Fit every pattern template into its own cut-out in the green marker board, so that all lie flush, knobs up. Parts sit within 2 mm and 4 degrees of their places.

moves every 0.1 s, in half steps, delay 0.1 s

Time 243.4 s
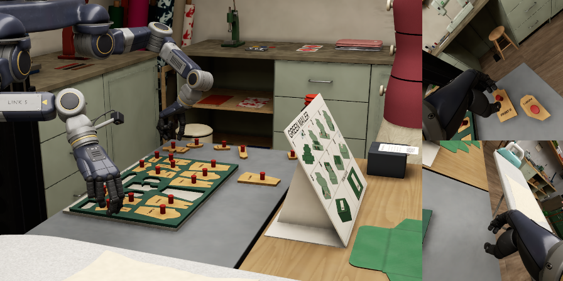C517 R442625543500600500563500422030t515524624i524569625m506569625r490540566l478539560e348572546 L466640731500600500592500461030t515475624i524431626m506430626r491460566l479461560e451560775

hold
hold
L500498500
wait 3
L499506498t500495500i500506500m500506500
L498512496
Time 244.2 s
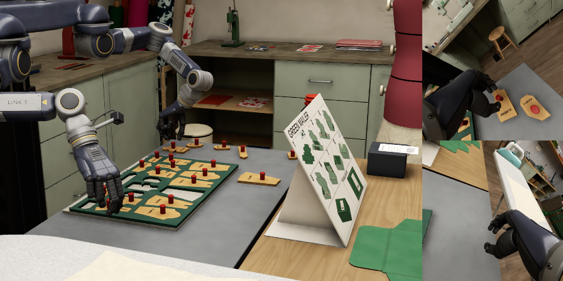C517 R442625543500600500563500422030t515524624i524569625m506569625r490540566l478539560e348572546 L466640731500600500592500461029t515475624i524431626m506431626r491460566l479461560e451560775

L498520496t500495500i500506500m500506500
L497524499t500496500i500506500m500506500
L497522499t500496500i500506500m500506500
L498516501t500496500i500506500m500506500e505504496
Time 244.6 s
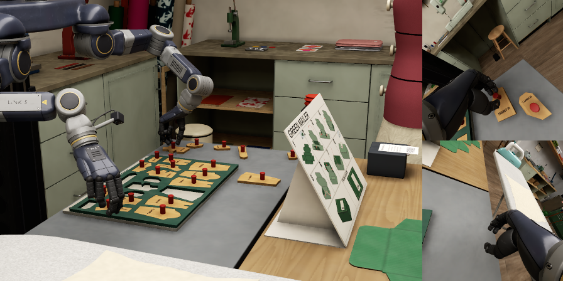C517 R442625543500600500563500422030t515524624i524569625m506569625r490540566l478539560e348572546 L466645731500600500592500461015t515469624i524440626m506439626r491460566l479461560e452562774

L498508501t500495500i500507500m500506500
Lt500497500m500506500
L498502501t500499499i500503499
Lt500496498i499504498m500501498r499500499l500500499
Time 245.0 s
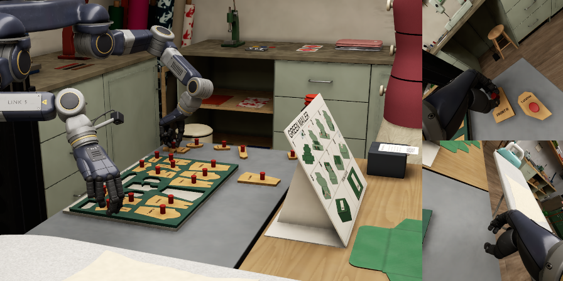C517 R442625543500600500563500422030t515524624i524569625m506569625r490540566l478539560e348571546 L466646731500600500592500461007t515467625i524444627m506445626r491460566l479461560e452563773

L500500500r499500498l500500498
L500498500t500495499
L498488494500494500500i499502499r500500498l501500498
L496474484500486500500
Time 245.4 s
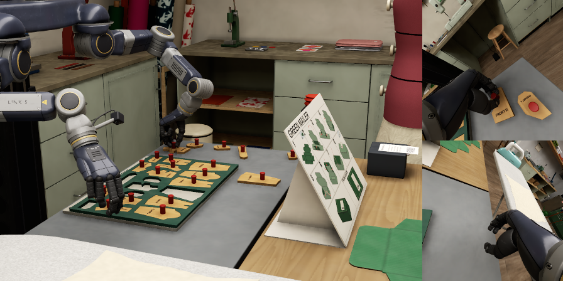C517 R442625543500600500563500422030t515524624i524569625m506569625r490540566l478539560e348572546 L466646730500600500592500462007t515467624i524445626m506445625r490460564l478461558e453563773

L492458464500468500500
L489450442500446500500e500496500
L487456423500430500500e500500500
L485466413498420501500e493516503
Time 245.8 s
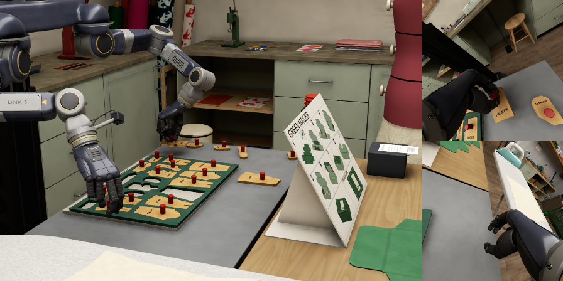C517 R442625543500600500563500422030t515524624i524569625m506569625r490540566l478539560e348572546 L465637721500600501600500491007t515466624i524444626m506445625r490460563l479461557e452562774

L486482408498416501500e486526508
L486494408500414500500e484526509
L483500407499414498500e482522510
L486500408497414499500e482518510
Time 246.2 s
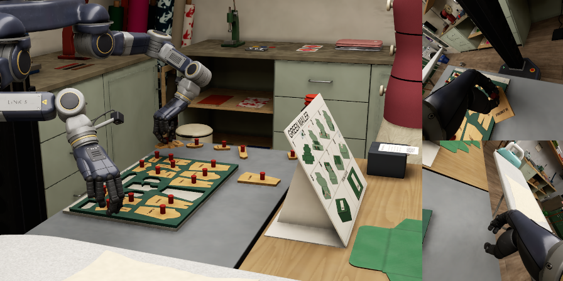C517 R442625543500600500563500422030t515524624i524569625m506569625r490540566l478539560e348571546 L462634701500600501586499552007t515466624i524444626m506445625r490460563l479461557e450566775

L485500413497420499500
L487500421497426499500t502496499i499504499m500501500r500499499
L488500429497434499500
L490500435499440498500e521488487
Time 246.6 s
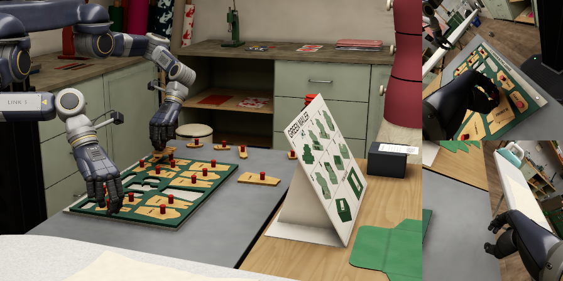C517 R442625543500600500563500422030t515524624i524569625m506569625r490540566l478539560e348572546 L459634682500600501543499590007t515466624i524444626m506445625r490459563l479461557e448569776

L490500439499444498500e531480481
L490500444499448498500e533492475
L489500446499450498500
L489500446500452500500
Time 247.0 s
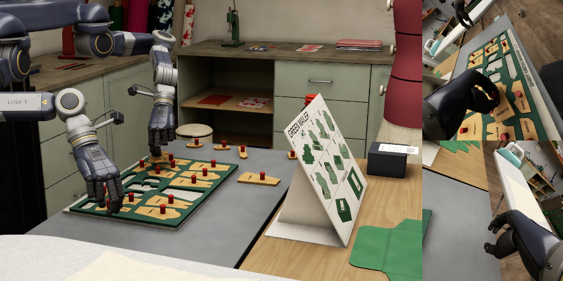C517 R442625543500600500563500422030t515524624i524569625m506569625r490540566l478539560e348571546 L457634670500600502503498600007t516466624i524444626m506445625r490459562l479461557e454566771

L490498444500450500500
L491498441504444498500
L491496437506440498500
L492496430506436498500
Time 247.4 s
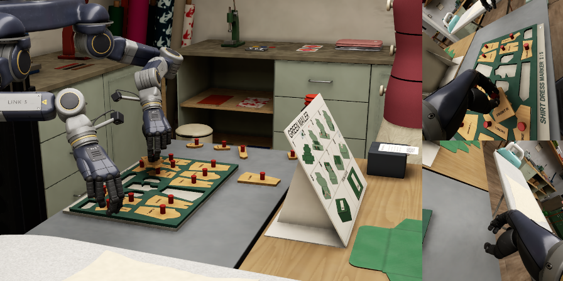C517 R442625543500600500563500422030t515524624i524569625m506569625r490540566l478539560e348571546 L455634657499600503465496594007t516466624i524444626m506445625r490459562l479461557e460581760

L491498426508432499500e528586343
L490500424510430498500e518568326
L489510427512432497500e507542328
L489522431511436495500e491524343
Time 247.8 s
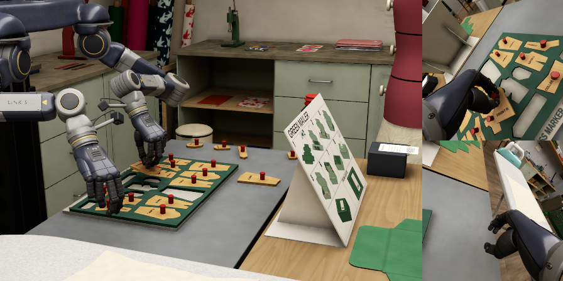C517 R442625543500600500563500422030t515524624i524569625m506569625r490540566l478539560e348571546 L453634641497600509424492565007t516466624i524444626m506445625r490459562l479461557e466598728

L490528450509452496500
L491526473507472497500
L496516491
L500504500499498498500
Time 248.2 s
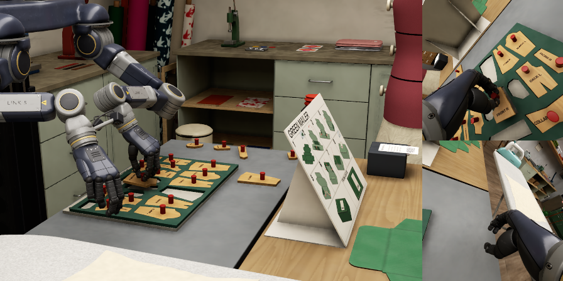C517 R442625543500600500563500422030t515524624i524569625m506569625r490540566l478539560e348571546 L451640631495599514408490538007t516466624i524444626m506445625r490459562l479461557e464602704

hold
hold
L499502503496504502500
L500504504494506502500
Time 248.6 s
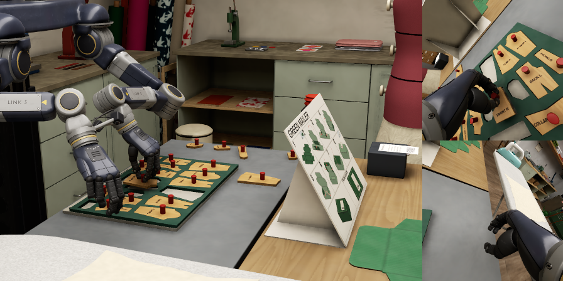C517 R442625543500600500563500422030t515524624i524569625m506569625r490540566l478539560e348571546 L452640631496599514408491538007t516466624i524444626m506445625r490459562l479461557e463603703

L500508504
L499510503
L501506497
L502502495
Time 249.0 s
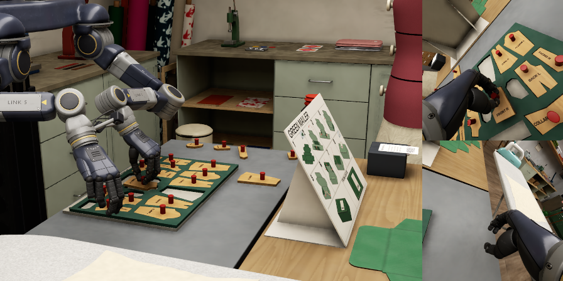C517 R442625543500600500563500422030t515524624i524569625m506569625r490540566l478539560e348571546 L452642631495599512409491541007t516466624i524444626m506445625r490459562l479461557e463604706

L500504500492500497500t500496499
L499510507482500494500
L498512512480500493500
L498508510482500494500
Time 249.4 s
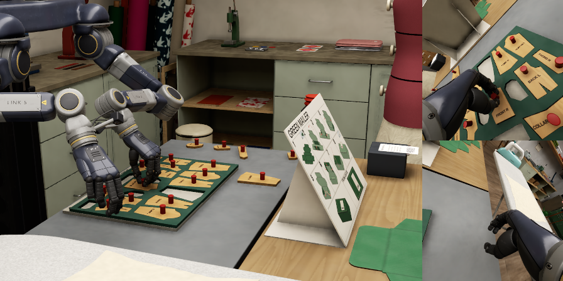C517 R442625543500600500563500422030t515524624i524569625m506569625r490540566l478539560e348571546 L452644631498600504409497541007t515467625i524445626m506445625r490459562l479461557e462605709

L496504506
hold
hold
hold
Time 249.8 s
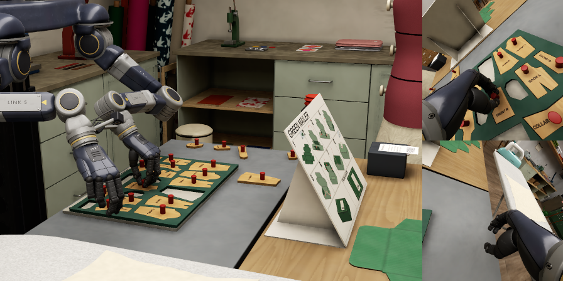C517 R442625543500600500563500422030t515524624i524569625m506569625r490540566l478539560e348571546 L452645631500600498409501541007t515467624i524445626m506445625r490459562l479461557e461607714

Lt500497499i500502499
L499498503t500499500i500501500
Lt500501500i500499500m500499500
Lt500502500i499498500m500498500
Lt500503500i500497500m500496500
L502498504t500505500i500496500m500495500
L504488509498498501500t500509500i500487500m500488500r500500502l500500501
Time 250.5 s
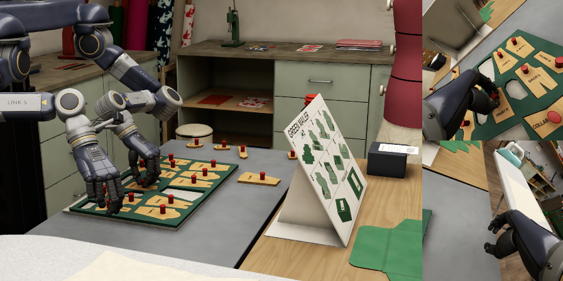C517 R442625543500600500563500422030t515524624i524569625m506569625r490540566l478539560e348572546 L452644632500600498409500541011t515469624i524443626m506443625r490459562l479461557e461607714

L512476519498494501500t500505500i500489500l500500502e509490511
L535464542500486500500r500500502e512486530
L556456568500478500500i500498499r500500502l500500502e507488553
L572466589500470500500e497490577
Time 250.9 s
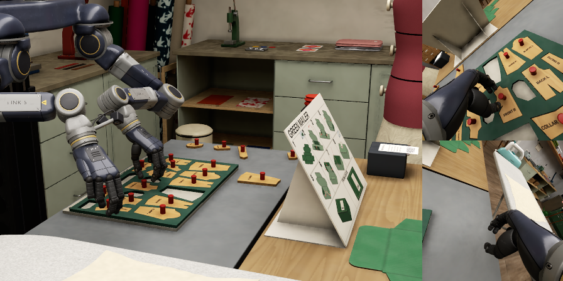C517 R442625543500600500563500422030t515524624i524569625m506569625r490540566l478539560e348572546 L456640636499600498407500536030t515476625i524431626m506431625r490459564l479461558e463605717

L581482601502466499500r500501501e489492587
L585492605503464501500e479492591
L587496605503464501500e474490584
L586498603502464499500e471490577
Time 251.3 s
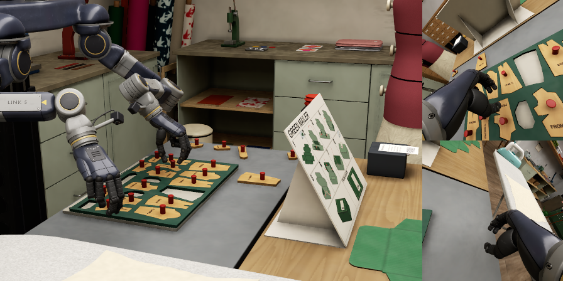C517 R442625543500600500563500422030t515524624i524569625m506569625r490540566l478539560e348572546 L473635657500600498401500512030t515476625i524431625m506431625r490460566l478461560e460603736

L586500603502464499500e470490569
L587500605502462499500e470488558
L587500605502462499500e472488548
L586498603502464499500e479488539
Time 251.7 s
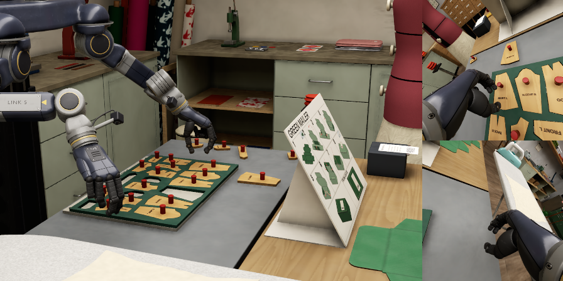C517 R442625543500600500563500422030t515524624i524569625m506569625r490540566l478539560e348571546 L492635679500600499401499484030t515476625i524431625m506431625r490460566l478461560e453601752

L586498603502464499500e487486531
L584498604500464500500e492486523
L583500602502464499500e498486516
L575510592502468499500e503488507
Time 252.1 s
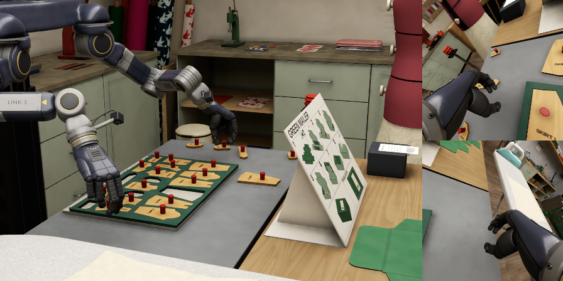C517 R442625543500600500563500422030t515524624i524569625m506569625r490540566l478539560e348572546 L512635702499600499409499458030t515476625i524430625m506431625r490460566l478461560e450598759

L564520575501474497500e503494503
L540522550501482497500
L519520525501490497500
L506512508
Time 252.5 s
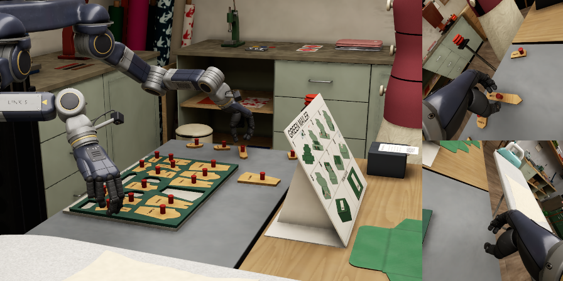C517 R442625543500600500563500422030t515524624i524569625m506569625r490540566l478539560e348572546 L525638718500600500419500441030t515476625i524430625m506431625r490460566l478461560e450597760

L500504500500500500500
hold
L498498501
Lt500495500i500503500m500504500
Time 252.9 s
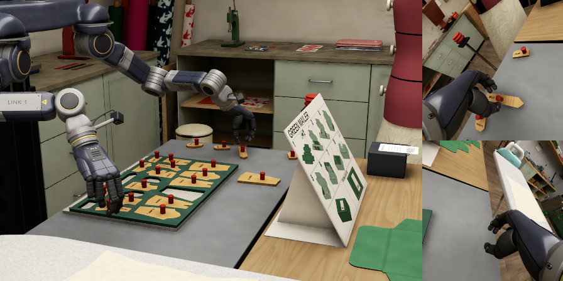C517 R442625543500600500563500422030t515524624i524569625m506569625r490540566l478539560e348572546 L526640719500600500420500440030t515476625i524430625m506431625r490460566l478461560e450597759

L498504501t500494500i500504500m500505500
L497512499m500505500
L496520500t500495500i500504500m500505500
L496524500t500496500i500504500m500505500
